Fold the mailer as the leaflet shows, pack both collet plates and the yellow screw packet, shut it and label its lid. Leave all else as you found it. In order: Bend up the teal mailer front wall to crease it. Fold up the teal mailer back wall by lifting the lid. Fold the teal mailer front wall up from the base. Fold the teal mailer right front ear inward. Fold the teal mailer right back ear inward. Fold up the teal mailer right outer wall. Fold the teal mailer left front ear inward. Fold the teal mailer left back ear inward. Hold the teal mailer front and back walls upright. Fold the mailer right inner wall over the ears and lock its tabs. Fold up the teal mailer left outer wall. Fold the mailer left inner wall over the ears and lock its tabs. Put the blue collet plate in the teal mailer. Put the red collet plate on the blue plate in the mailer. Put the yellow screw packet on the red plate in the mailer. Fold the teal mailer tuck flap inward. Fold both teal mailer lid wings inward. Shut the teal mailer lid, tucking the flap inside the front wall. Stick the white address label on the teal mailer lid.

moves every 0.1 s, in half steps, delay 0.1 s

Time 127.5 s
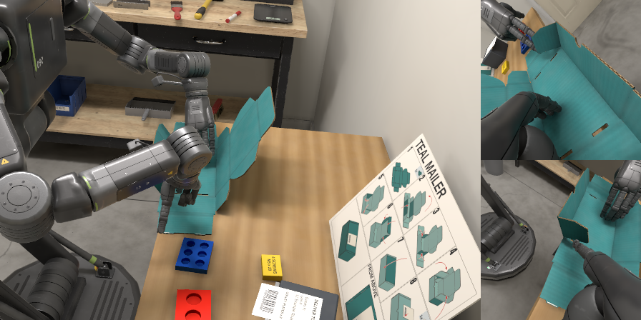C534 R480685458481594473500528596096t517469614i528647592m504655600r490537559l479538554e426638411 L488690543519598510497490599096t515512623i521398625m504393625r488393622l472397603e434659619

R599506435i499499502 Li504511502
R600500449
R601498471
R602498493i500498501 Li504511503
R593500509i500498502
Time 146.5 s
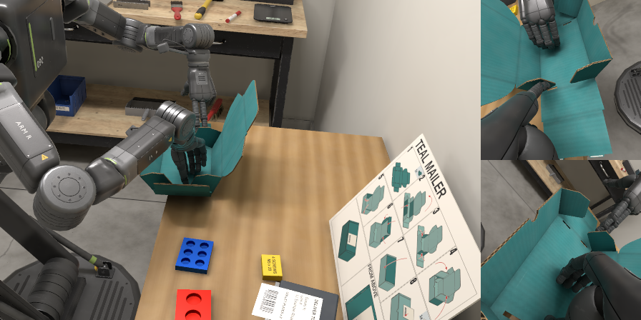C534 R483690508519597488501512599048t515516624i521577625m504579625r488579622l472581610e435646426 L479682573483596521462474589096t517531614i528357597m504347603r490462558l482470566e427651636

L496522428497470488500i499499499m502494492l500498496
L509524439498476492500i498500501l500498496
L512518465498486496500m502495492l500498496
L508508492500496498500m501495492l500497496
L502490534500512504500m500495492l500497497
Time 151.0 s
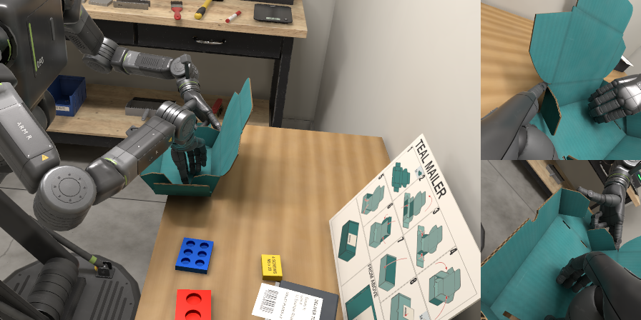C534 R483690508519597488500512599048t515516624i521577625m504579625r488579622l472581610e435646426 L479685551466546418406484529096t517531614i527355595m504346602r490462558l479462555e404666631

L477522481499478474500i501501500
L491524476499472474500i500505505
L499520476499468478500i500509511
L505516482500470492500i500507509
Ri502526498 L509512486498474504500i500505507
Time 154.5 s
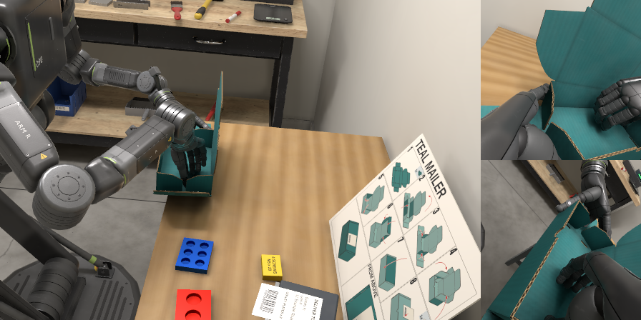C534 R483690508520597488501512599047t515516624i521577625m504579625r488579622l472581610e435646426 L476689546500550413400501500096t516511623i525358599m504360613r490462559l479461554e383673624

hold
Ri502525499
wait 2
R502508502496500500500 L504508490
R502486504498500498500 L502508490
R502460504 L500508490
R502436496500500498500i501502500 Lt496506498m500500501l499501500
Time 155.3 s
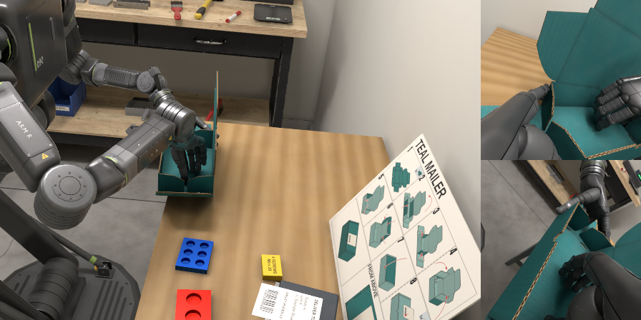C534 R483688509520597488501512599059t515516624i522600624m504579625r488579622l472581610e436646426 L476690545500550413400501500096t520507625i525359600m504360613r490462559l480461554e383674624

R499414474506498504500i499483501 L496508496t491512495m501501502l499502500
R495408448514498509500i499479501 L496508496t489517492m501503503l499502501
R494406420523496515500i499484500m500499500 Lt491515492i500502503m501504504l500502501
R493418402529496519500 Lt496505497i500503503m500504503
R492440386533494518500 Lt501494503i500503503m499504502l501500501
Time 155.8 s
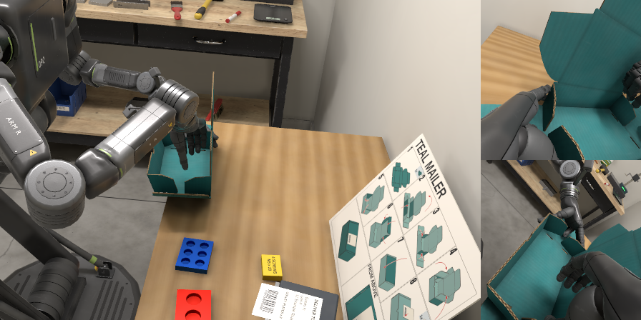C534 R482667497513599501498500600049t515515624i521580625m504578625r488579622l472581610e432637415 L476690545500550413400500500096t509526616i525361602m505361615r490462559l479464555e383674623

R496464378535496516500i500499500 Lt504489506i500503504m498502500l501498500
R498486412524498509500 Lt505485507i499504504m497499498l501497500
Lt507478508m498498497l500496500
R500500496 Lt507474507i500505504m499497497
Lt507473506m501498499l499497501
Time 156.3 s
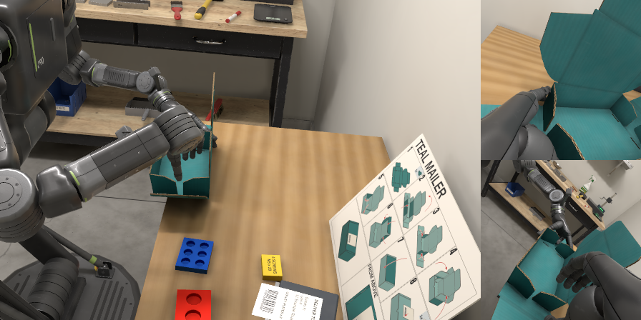C534 R481663480506598518496482598048t515515624i521579625m504578625r488579622l472581610e421635406 L476689545500550413400500500096t512511623i524362604m502360613r490461558l480460554e383674624

Lt506479504m501500501l499499502
Lt505487502l499502503
R502500500 L502500500500500500500t504495501m501501501l499504502
hold
Lt500510497i501506505l500501499
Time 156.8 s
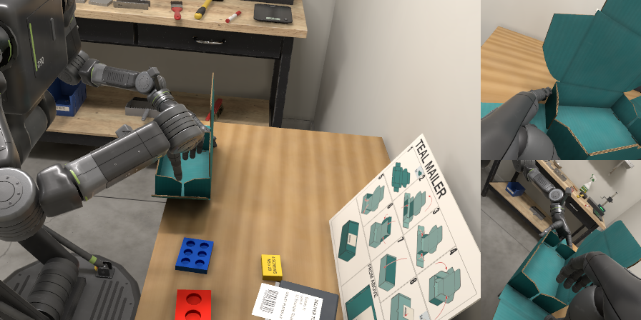C534 R481663481506598517496483598048t515515624i521579625m504578625r488579622l472581610e421635406 L475689545501550414400500499096t517503625i524366608m504360614r490462559l479462555e382674623

Lt497517494l502500498
Lt495518493l502499497
L500500500t497508497l502499497
R499500486504500502500 L500502500t499498501l502498498
R499502444518500503500 L498506500498502504500t501494503l501499500
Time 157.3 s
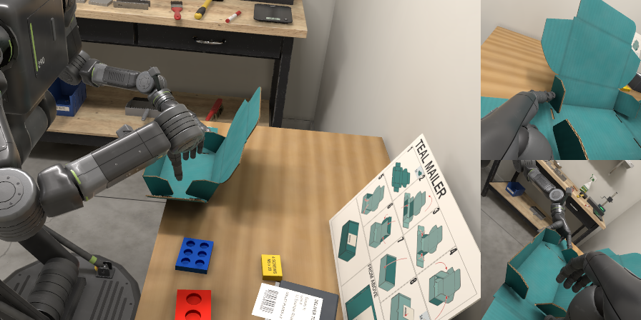C534 R481663480506598517496483598048t515515624i521579625m504578625r488579622l472581610e421635406 L476689545500550413400500500096t513520619i524372612m504360614r490462558l480462553e383674623

R497508400532500506500 L496510500498502506500l500500502
R496518374542500508500 Lt501497501l498501505
R496530382546500508500 Ll497501507
R500550412548500506500 Ll497501507
R501566444550498506500 Ll499500506
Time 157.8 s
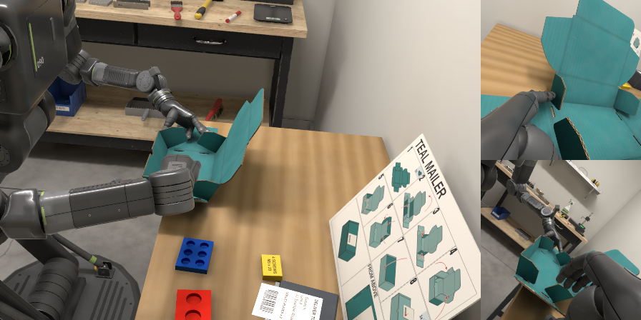C534 R480666458501589545498455589048t515515624i521579625m504578625r488579622l472581610e410636401 L475690545499551414400498500096t514514622i524373613m504360614r490462559l478463556e383673624

R505582472552498503500 Ll501499502
R504582496548498504500 Ll502498498
R501570530536500502500e518554545 Ll502497495
R501544560522500501500 Ll502498493
R500514574 Ll502497493
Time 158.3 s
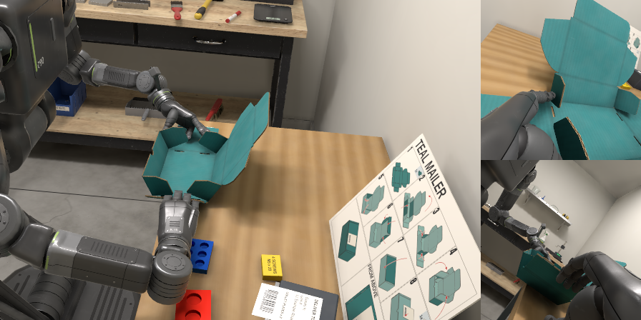C534 R480682456499567574499426567048t515515624i521579625m504578625r488579622l472581610e411649410 L475690545499551414400498500096t514514622i524373613m504360614r490462559l479461555e383674624

R498490576 Ll502499495
R497474570500500500500 Ll501501499
R497470566 Ll500503503
R499470566m500501500e500502500 Ll498503507
R499474566 Ll498502508
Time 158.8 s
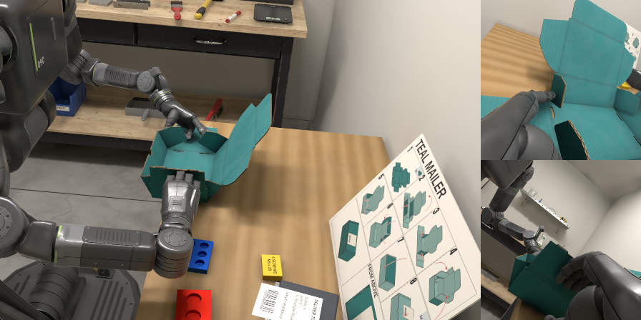C534 R479678475499565576499424565048t515515624i521579625m504578625r488579622l472581610e410654413 L475690545498550414400498501096t514514622i524373613m504360614r490463559l480463552e383673624

R499482564502500500500 Ll497501508
R499490562 Ll498499507
R501500558504500502500 Ll499497504
R501506556 Ll501496500
R501510552500500500500 Ll501496497
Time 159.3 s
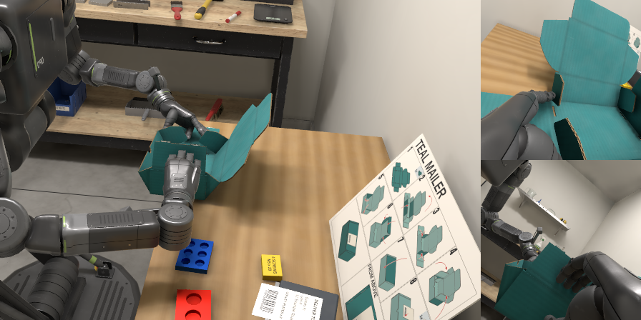C534 R479676487499563577499423563047t515515624i521578625m504577625r488579622l472581610e410656415 L475690545499551414400498500096t514514622i524373613m504360614r490462559l478463558e383674624

R500514550492500498500m500503501 Ll501497495
R500516546478498499500i499500500m500505502 L502508500l502498494
R500518542464498500500m500506502e523474489 Lt499499501l503500495
R500520534452500500500m500507502 Ll503503497
R499522524446500499500m500504502 Ll501504499
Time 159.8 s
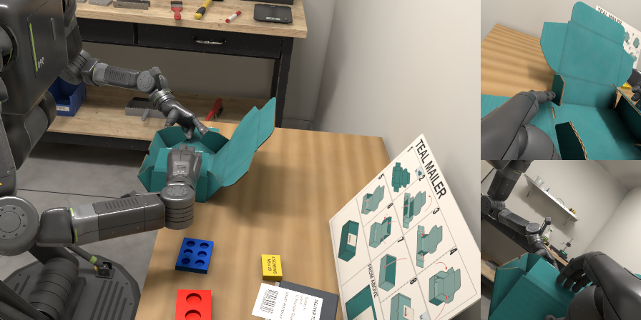C534 R479680497499577564498436577049t515515624i520578625m504580625r488579622l472581610e414654415 L476690545498551414400499501096t513515622i524373613m504360614r491463558l481460551e383673624

R499528522446500499500i501500500 Lt499498501l499505502
R499530520452500498500 Ll498503505
R501524514470500499500m500499500
Rt500503500m500498499r500497500l500498500
Rt500509500i500496500m500496498r500495500l500495500 Li500499500l499496501
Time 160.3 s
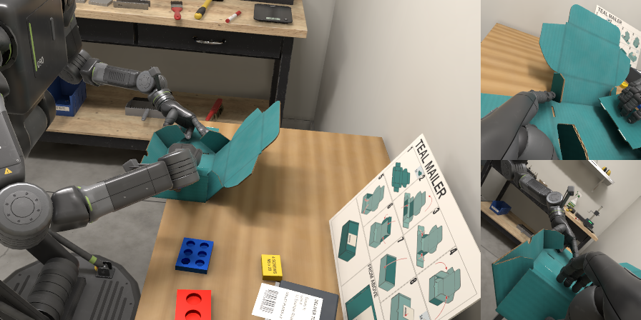C534 R479684499501593537498463593052t515513624i521579625m504582627r488579622l472581610e420648414 L475690545498551414400498501096t511514622i524373613m504360614r490462559l479465554e383673624

Rt501509500 Lt499499500l500494502
Ll500494502
Ll500495503
Lt500498500l500497504
R498504500508502502500 Ll500500505
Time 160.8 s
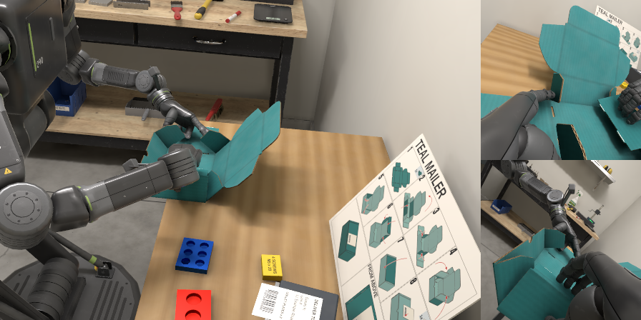C534 R479684499501593537498463593049t515515624i521578625m504579625r488575622l472576610e421648414 L475689545499551414400498500096t509514622i524372612m504360614r490462559l480458553e383674624

R491496486526508501500 Ll499502505
R487486473542514500500 Ll498504504
R486480463552514499500
R490478456554512499500i499496500m500498501r500498500l500498500
R496482452554508497500t500502500i500496500m500497500r500497500l500497500
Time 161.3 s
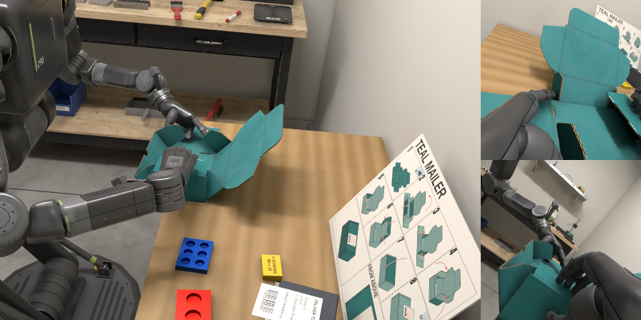C534 R476680494505578563505437578041t516522624i521576625m504578625r488574622l472576610e408653411 L475690545499551414400498500096t509513621i524372612m504360614r490462560l479463556e383674624

R497484444544504498500t499494500i500502500m500500501r500505500l500505500e460520502 Ll500500498
R499484434i500504500 Lt500499500l502499496
R499488446m500501500 Lt499499501l502498495
R501494472
Ri500500501 Lt499499501l502499499
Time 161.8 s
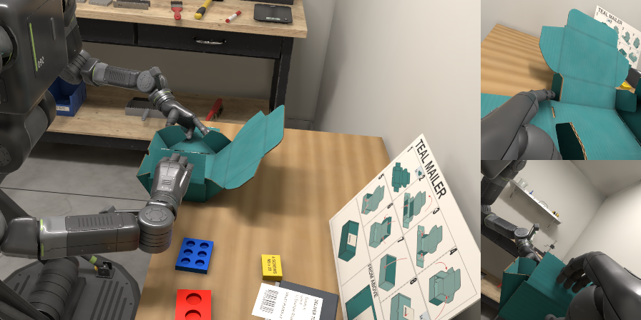C534 R475676483508564576505423564047t515516624i521579625m504578626r488579622l472581610e402654410 L476690545499551414400498501096t508512622i524372612m504360614r490462558l480461552e383673624

Ri500499500 Lt499499500l501500502
L500500502500500500500t499499500l500501505
Lt499499500l498502507
L502500502l497502508
Lt499500500l497501507
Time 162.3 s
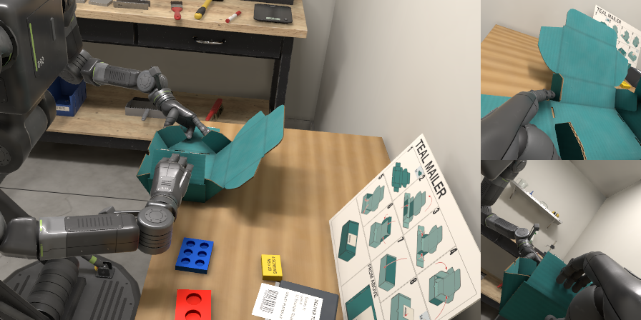C534 R475676483507564576505423564047t515516624i521578625m504578625r488579622l472581610e402654410 L475690545498551414400499501096t507511622i524372612m504360614r490462559l480463556e384673624

Ri500501500 Ll498499504
Ll500498498
R502498500 Ll502498493
R502498492502496502500i501501500 Ll502498492
R501498478502494504500 Ll502498493
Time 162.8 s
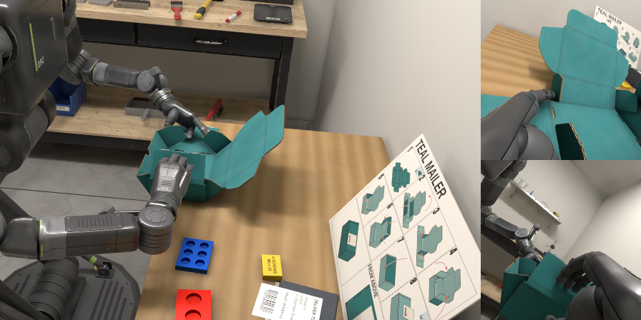C534 R475676483507564577505423564048t515516624i521578625m504578625r488579622l472581610e402654410 L476689545499551414400499501096t506511622i524372612m504360614r490462559l478461554e383673624

R498504450500494504500 Ll503498494
R494504424494498502500i499500500 Ll503500497
R493488402488500501500 Ll503503501
R493464402478500501500e486438453 Ll500503505
R494438422466500502500e489416444 Ll498502507
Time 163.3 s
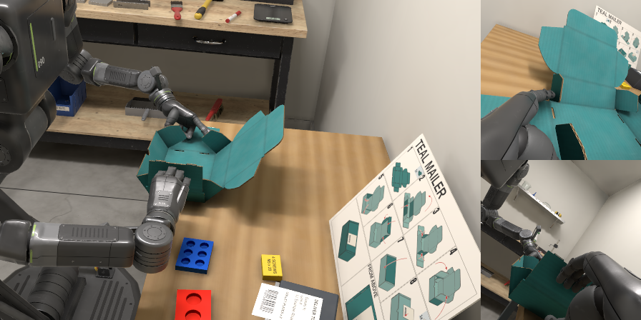C534 R474674465504569573505427568048t515516624i521579625m504578625r488579622l472581610e400647404 L476690545498551414400499501096t506511622i524372612m504360614r491463559l481462551e384673624

R498422452454500502500 Ll498502508
R500420490448500501500 Ll498500507
R505426524444500501500 Ll498499505
R509438554444500499500 Ll499497501
R514452577446502497500 Ll501497497
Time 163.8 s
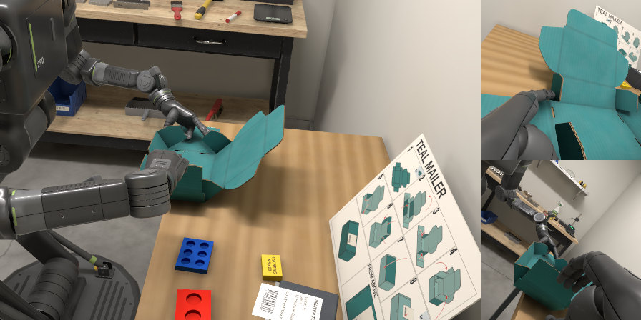C534 R474659462503592538506461592048t515516624i520579625m504578625r488579622l472581610e403630396 L475690545499551414400499501096t506511622i524372612m504360614r490462559l477463559e383673624

R519468603448504495500 Ll502498493
R522482621452504494500 Ll502498493
R525490631454504492500 Ll502498494
R522494619460504492500 Ll503500495
R514496575476504493500 Ll503503498
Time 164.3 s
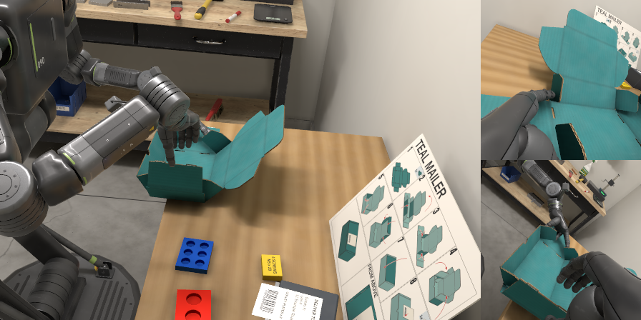C534 R479654487509600499507500600048t515516624i520579625m504578625r488579622l472581610e428631408 L476690545498551414400499501096t506511622i524372612m504360614r490462558l480460551e384673624

R505498530 Ll501504501
Ll499503505
Ll498502508
R500500498 Ll498501508
Ll498499506
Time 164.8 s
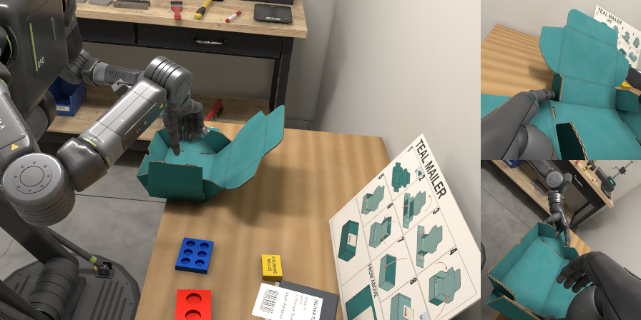C534 R479654490510599495508504600048t515516624i520579625m504578625r488579622l472581610e431630411 L476690545499551414400499501096t506511622i524372612m504360614r490462559l479464555e383673624

Ll498497503
R500500500 Ll500495500
Ll502496497
Ll502498494
Ll502499494
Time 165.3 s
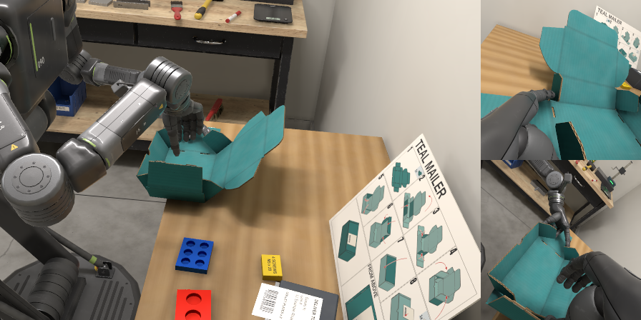C534 R479654490510599496508504600048t515516624i520579625m504578625r488579622l472581610e431631411 L476689545499551414400499501096t506511622i524372612m504360614r490462559l478460557e383673624

Ll503500495
R500500502 Ll504502496
R501508530494500498500 Ll502504499
R505522570486502495500 Ll499505501
R506546590482502493500 Ll498503505
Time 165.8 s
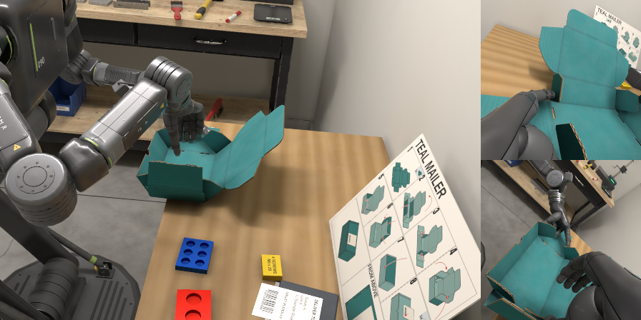C534 R480656495511599492509507599048t515516624i520579625m504578625r488579622l472581610e435632415 L476690545498551414400499501096t506511622i524372612m504360614r491463558l480463551e384673624

R508572578484504493500 Ll498502508
R508596546490502494500 Ll498500507
R507608520e489540515 Ll498497505
R506604504 Ll499494502
R504594498 Ll501495500
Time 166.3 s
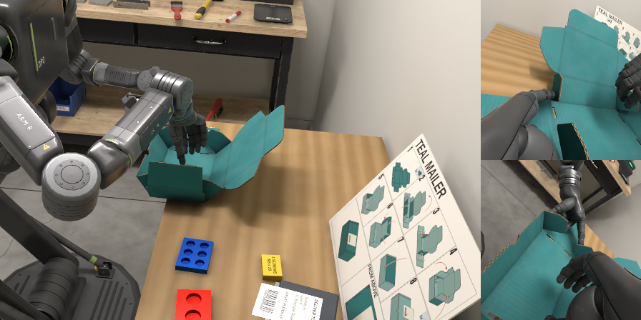C534 R482678506515598484510515598048t515516624i520579625m504578625r488579622l472581610e438640424 L476690545499551414400499501096t506511622i524372612m504360614r490462559l477463558e383673624

R504576498 Ll502496497
R502564500 Ll502498494
R502544502 Ll503499494
R500530502 Ll503502496
R498522498 Ll502505497
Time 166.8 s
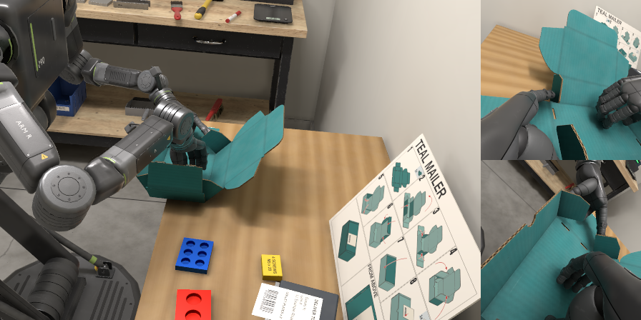C534 R482690506515598485510514598047t515516624i520576625m504578625r488579622l472581610e435645424 L476689545499551414400499501096t506511622i524372612m504360614r490462558l480459552e384673624

R498526494i501503501 Ll500505499
R500526492i502505502 Ll499505501
Ri502507502 Ll498503506
Ri502508502 Ll498501507
Ri502509502 Ll498498506
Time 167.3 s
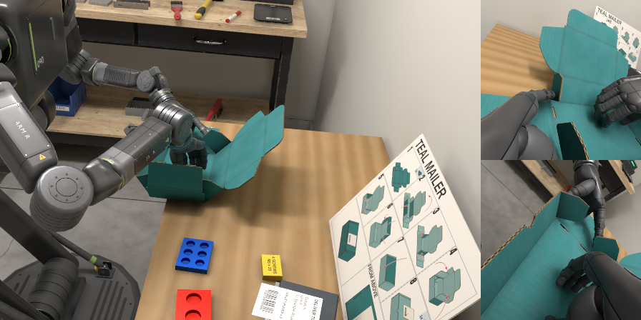C534 R482691507516598487510512599045t515516624i520573624m504578625r488579622l472581610e434646424 L475690545498551414400499501096t506511622i524372612m504360614r490462559l479466554e383673624

Ri502511502 Ll499495503
Lt509509498i501491492m500490492l501494501
Ri502512502 Lt510517494i502492493m500489491l501495499
Ri503513502 Lt510519492i502492492m500490491l502497496
Ri503514502 Li502492491m500494494l503499495
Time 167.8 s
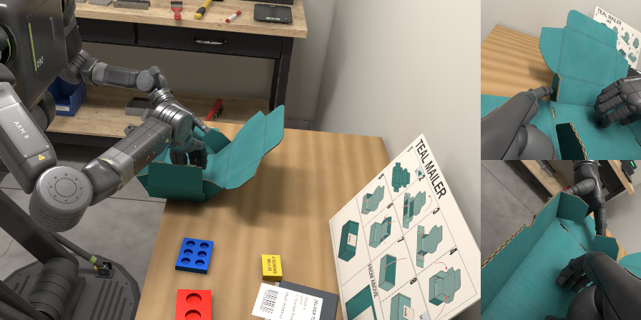C534 R482691507516598487510511599046t515516624i521574624m504578625r488579622l472581610e434646424 L475689545499551414400499501096t514522619i526365606m504351606r490462559l478460556e383673624

Ri503514502 Li501492492l503501496
Ri502515502 Ll503504497
Ri502516502 Ll501505497
Ri502516502 Ll499506499
Ri502517502 Li500499499l498504502
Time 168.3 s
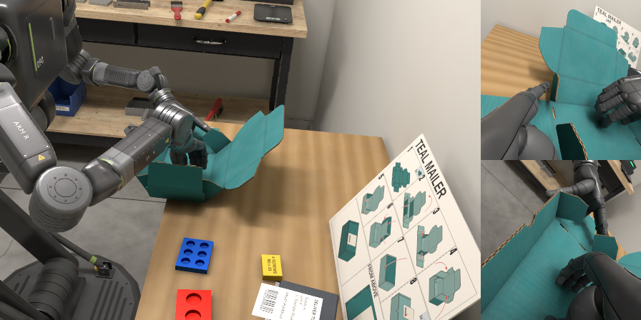C534 R482690507516598487510511599046t515516624i521575625m504578625r488579622l472581610e434646424 L475690545498551414400499501096t517530615i527356597m504347602r490463558l480464551e384673624

Ri502518501 Ll498501505
Ll500498503
Ri502519500 Ll501497502
Ri502520500 Ll502495500
Ll501494501
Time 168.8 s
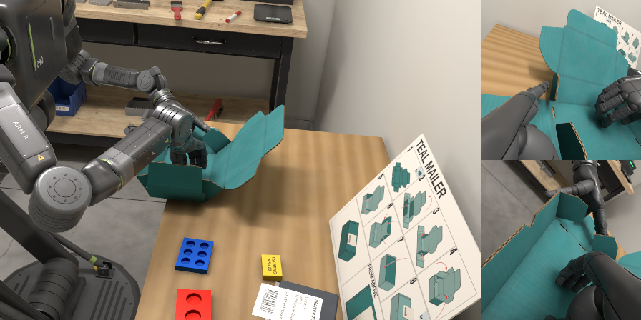C534 R482690506516598487510511599046t515516624i521575626m504578625r488579622l472581610e434646424 L475689545499551414400499501096t517530615i527355596m504347602r490462559l479463554e384673624

Ri502520500 L511494513500504502500l501494501
Ri502521499 L520486533502512504500l500497502
L532484544502522508500l500501502
Ri503521499 L538488540501532514500l500504501
L546492530499538516500l500504499
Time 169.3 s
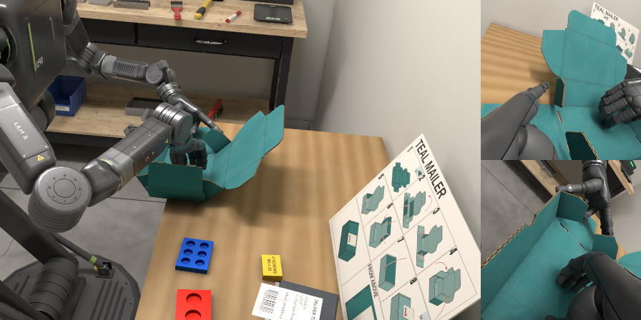C534 R482690506516598487510511599047t515516624i521576625m504578625r488579622l472581610e434646424 L479687551486552416401494513096t517530615i527355596m504347602r490462559l479459556e394668632

Ri503522500 L553494523499540518500
L567492509499540518500
Ri502523500 L576490490499536518500
L552492467499526512500
Ri502524500 L512496451
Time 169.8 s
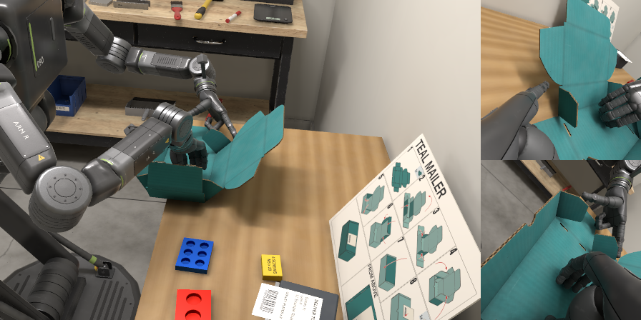C534 R483690506516598487510511599047t515516624i521576625m504578625r488579622l472581610e434646424 L492685552455546424411482542096t517530615i527355596m504347602r490462559l478462554e420664626

L468502458502502500500
Ri502524499 L447500479502496496500i500499498
Ri502524499 L440504495500492492500i502496494
Ri502524499 L442508499497490488500i502495493
L455514490497484480500
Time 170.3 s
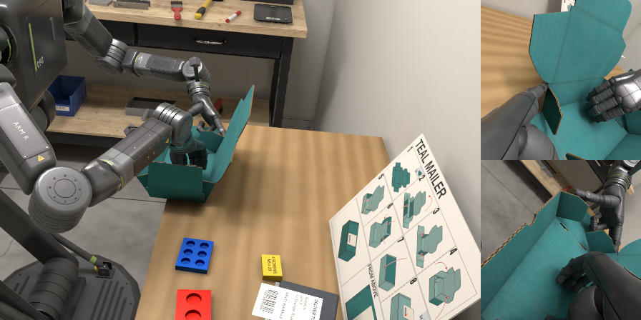C534 R482690506516598487510511599047t515516624i521577625m504578625r488579622l472581610e434645424 L482685546458548423410484540096t517530615i527354594m504347602r490462559l478462554e414666628

Ri502525499 L473520483497478474500i502496493
L489522477495470474500
L497520474495466478500i502500500
L501516478498470490500i502501502
L507516486498480504500i501503504
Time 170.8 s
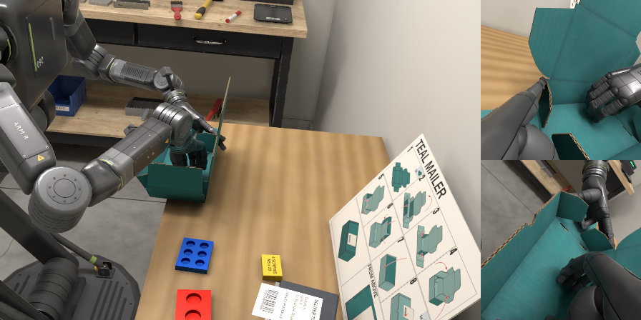C534 R482690506516598487510511599047t515516624i521577625m504578625r488579622l472581610e434645424 L478690541487551415402503517096t517530615i528350587m504347602r490462559l478462554e394672627

Ri502525498 L508516492498490510500i500506508l501501500
Lt501502499i498508511l502501501
Ri502526498 L502514494500498506500i496513514
Lt502502498i496513514l501500502
Li497511512
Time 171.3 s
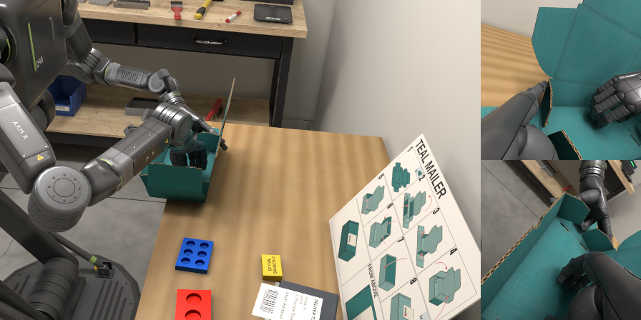C534 R482690506516598487510511599047t515516624i521578625m504578625r488579622l472581610e434645424 L479690541490552415401500512096t516531614i525359599m504347602r491462559l480463554e394673625

Ri502525499 Lt502502498i500509508l500498503
Lt502499501i503504503
Lt501495504i504500500m500509509l499499500
Ri503524499 Lt501492506i506498499m500512511l498499500
Lt501493505i506501502
